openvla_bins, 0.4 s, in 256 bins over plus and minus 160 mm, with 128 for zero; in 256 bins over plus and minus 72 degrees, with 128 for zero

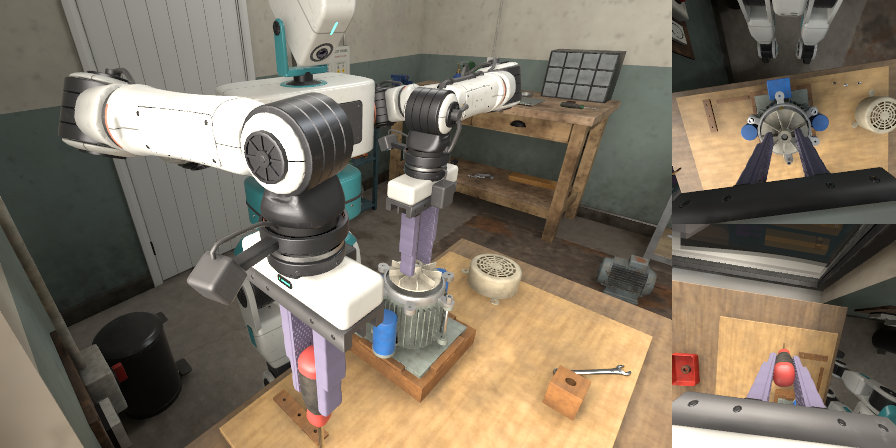R -20 169 387, 3 87 49, -70 -33 63, 28. L 141 66 657, 2 87 49, 71 -36 61, 40. Base. Camera 597, -2 -87 -49

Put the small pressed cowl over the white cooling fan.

128 128 128 128 128 128 1 129 111 120 128 128 128 159 128 128 128
